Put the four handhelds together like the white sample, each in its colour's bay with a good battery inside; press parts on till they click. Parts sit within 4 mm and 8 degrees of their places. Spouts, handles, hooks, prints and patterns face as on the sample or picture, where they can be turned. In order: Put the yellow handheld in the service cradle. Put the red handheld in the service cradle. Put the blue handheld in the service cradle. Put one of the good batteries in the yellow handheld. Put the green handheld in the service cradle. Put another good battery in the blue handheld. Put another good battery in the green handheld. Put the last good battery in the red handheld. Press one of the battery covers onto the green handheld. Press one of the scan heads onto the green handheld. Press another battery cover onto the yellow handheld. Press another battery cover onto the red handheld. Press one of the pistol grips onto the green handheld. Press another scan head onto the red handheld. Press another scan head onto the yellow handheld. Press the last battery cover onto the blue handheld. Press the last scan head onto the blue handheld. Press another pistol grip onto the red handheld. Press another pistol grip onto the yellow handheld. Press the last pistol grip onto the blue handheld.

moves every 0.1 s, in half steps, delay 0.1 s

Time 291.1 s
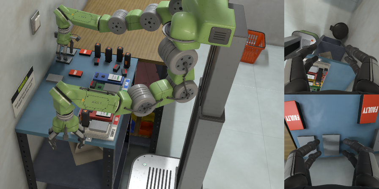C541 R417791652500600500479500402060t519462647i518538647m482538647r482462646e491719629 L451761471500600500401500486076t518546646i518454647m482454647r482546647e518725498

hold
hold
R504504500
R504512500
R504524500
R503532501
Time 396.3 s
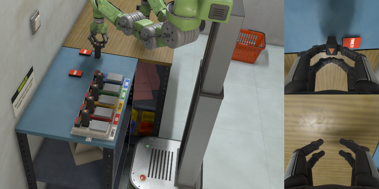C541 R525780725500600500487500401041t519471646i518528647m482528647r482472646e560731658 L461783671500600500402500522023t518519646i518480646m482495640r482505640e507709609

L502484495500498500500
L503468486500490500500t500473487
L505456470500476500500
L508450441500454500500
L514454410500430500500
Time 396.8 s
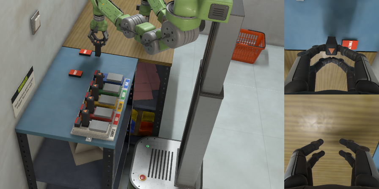C541 R525780725500600499487499401041t519471646i518528647m482528647r482472646e560731658 L462775665500600500400500505022t518519646i518480646m482495641r482505641e509712603

L516464386500410500500
L517470372499398498500
L517474370499394498500
L516476373499396498500
L515482377497400499500e540504422
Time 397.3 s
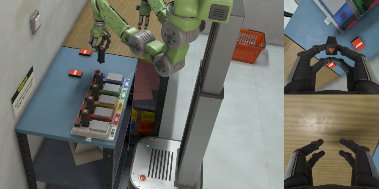C541 R525780725500600499487499401041t519471646i518528647m482528647r482472646e560731658 L466768634499600501432500427022t518519646i518480646m482495641r482505641e520717579

L515486386497408497500e536512434
L514498410497426497500e527518450
Re500500500 L509508436499448498500e519524467
L505512464499470498500
L502510484497486499500
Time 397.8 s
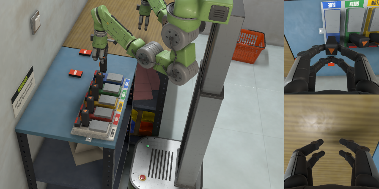C541 R525780725500600500487500401041t519471646i518528647m482528647r482472646e559731658 L468768614500600501483501401022t518519646i518480646m482495641r482505641e528722567

hold
hold
L503498497
hold
L503500497
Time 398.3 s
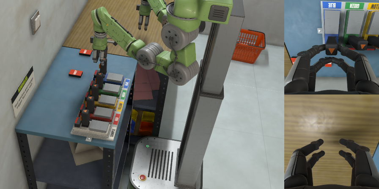C541 R525780725500600500487500401041t519471646i518528647m482528647r482472646e559731658 L469769614500600499485499401022t518519646i518480646m482495641r482505641e528722567

L501510497
L501520497502502499500
L503522497
L504518499
L502512499
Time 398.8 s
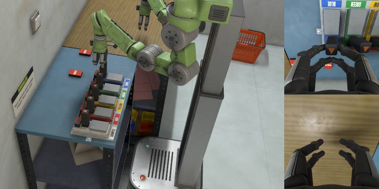C541 R525780725500600500487500401041t519471646i518528647m482528647r482472646e559731658 L469773614500600500485500401022t518519646i518480646m482495641r482505641e528725567

L501510497
L501510497
L503514497
L505520496
L507532495
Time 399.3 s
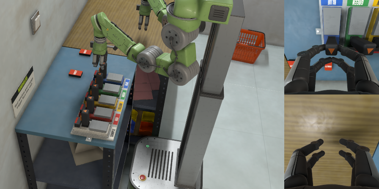C541 R525780725500600500487500401041t519471646i518528647m482528647r482472646e559731658 L468776614500600501484501401022t518518645i518480646m482495641r482505641e528726566

L507542495
L508548493
L508548493
L508544493
L505530496
